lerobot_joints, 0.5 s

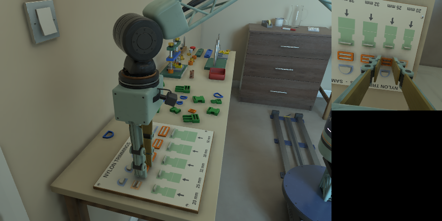R joints -41 60 56 0 65 41, 806 673 38, 0 0 -100, -1 100 0, 33. Torso joints 20. Camera 605 1148 484, 25 -84 -48, -96 -28 1
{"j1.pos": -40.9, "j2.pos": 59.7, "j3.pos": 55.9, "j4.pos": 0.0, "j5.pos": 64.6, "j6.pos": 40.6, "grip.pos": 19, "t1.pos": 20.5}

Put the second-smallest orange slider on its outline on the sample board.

{"j1.pos": -40.9, "j2.pos": 59.8, "j3.pos": 56.0, "j4.pos": 0.0, "j5.pos": 64.3, "j6.pos": 40.5, "grip.pos": 27, "t1.pos": 20.4}
